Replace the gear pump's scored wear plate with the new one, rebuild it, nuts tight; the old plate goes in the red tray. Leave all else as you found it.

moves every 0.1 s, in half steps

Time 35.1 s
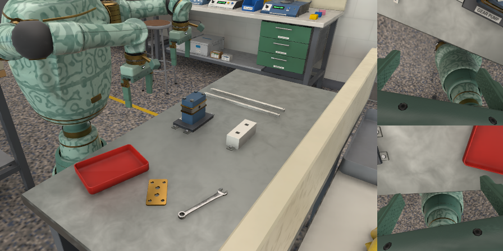C531 R459609483499600500454500411110e410545433 L495602564501600499454500411110e484558636

hold
B501502498
B505507493
L500500500 B511514485
B516521478
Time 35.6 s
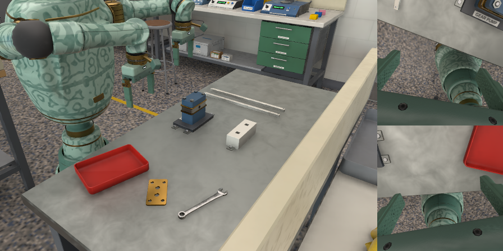C531 R462609483499600500451500413110e411545433 L499602563501600499452500413110e490558635

B520527473
B522530470
B524532468
R498498501 B524532467
B523530468
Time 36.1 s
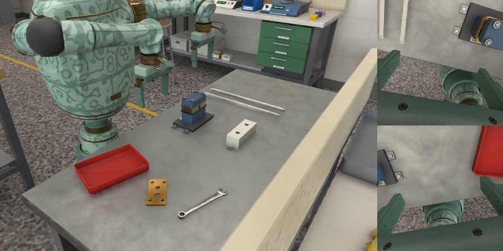C531 R472609482499600500441499419110e415545438 L519602557500600499442500419110e517558629

B521527472
B517523477
B512517483
B507510490
hold
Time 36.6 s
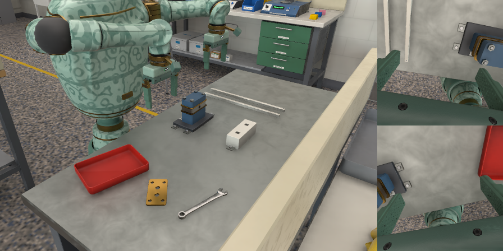C531 R478609480499600500436499423110e419545441 L530602552500600499436500423110e535558624

hold
hold
hold
L501500502
hold
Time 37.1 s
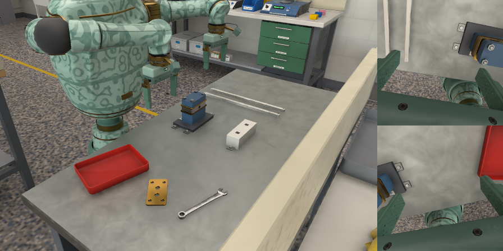C531 R478609480499600500436500423110e419545441 L529602552500600499436500423110e535558624

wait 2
R500498500 L500498500
R500496500e499504498 Le502506499
R498496501e501510497 L498496501e504512498
Re500514496 Le505514497
Re502516495 L500498500e507516496
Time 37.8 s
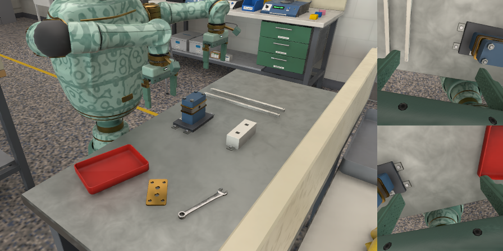C531 R478609480499600500436500423110e419547441 L529602552500600499436500423110e535560623

Re502516495 Le506516495
R500498500e503514496 Le505516497
R498500501e503512496 L500500500e504512495
R498502501 Le503506496
hold
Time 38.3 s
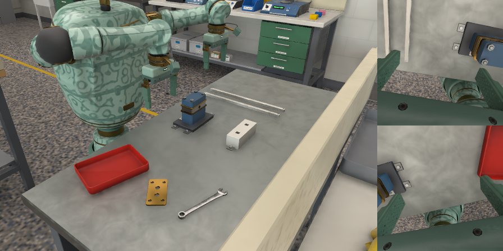C531 R478609480499600500436499423110e419550440 L530602552500600499436500423110e536564623

hold
hold
L498500501
hold
R496498497500502500500
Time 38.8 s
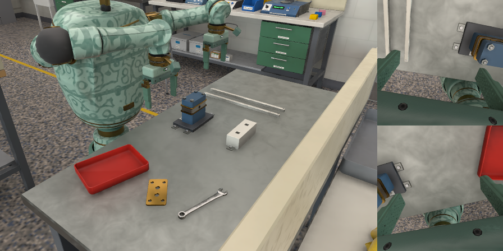C531 R478609480499600500436499423110e419550440 L529602552500600499436500423110e536564623

R487496484500512500500
R477492465500522500500
R463490443500534500500
R453488428500544500500
R449484421500550500500
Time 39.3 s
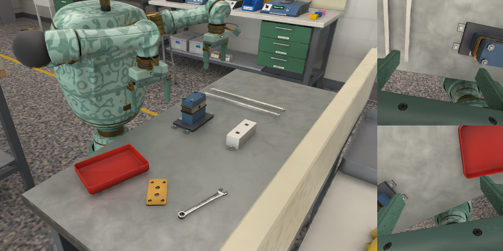C531 R469607467500600501416500445110e408551435 L529602552500600499436500423110e536564623

R448484419500550500500
R449486421498548501500
R455486427497546499500
R463490443498536501500
R475492461498524501500
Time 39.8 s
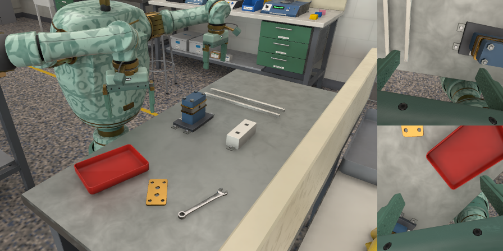C531 R458603448500600500402500482110e389552431 L529602552500600499436500423110e536564623

R488496481500512500500
R497498495
hold
R500500500498500501500
R498500501
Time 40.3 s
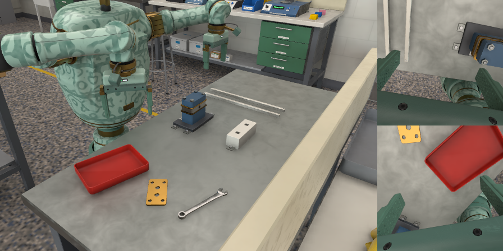C531 R457603446500600500401500485110e387552431 L529602552500600499436500423110e536564623

hold
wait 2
L495498496
L480492474
L461484448499502503500e508462446
Re500502500 L450480436501500502500e504442435
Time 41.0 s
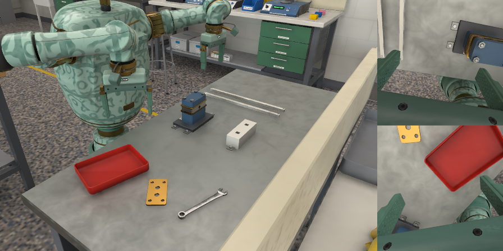C531 R457603447500600500401500485110e387552431 L525601546500600499436499423110e538560617

L454482447e497444438
L471488470e496466462
L490494489500500500500e498486488
hold
hold
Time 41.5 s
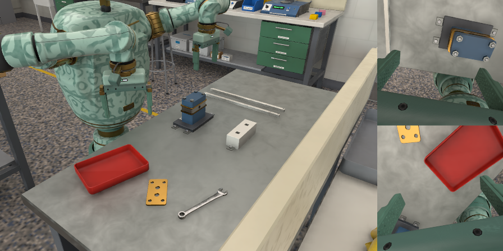C531 R457603447500600500401500485110e387552431 L519598539500600500436500423110e537552608

L498498501
hold
hold
L499500503
hold
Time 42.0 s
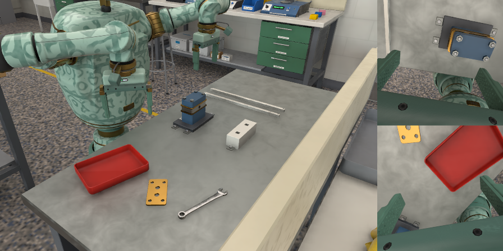C531 R457603447500600500401500485110e387552431 L519598539500600500436500423110e537552608

hold
L498498501
hold
L498500501500502500460
L497502499500528500460
L495506498498564501460
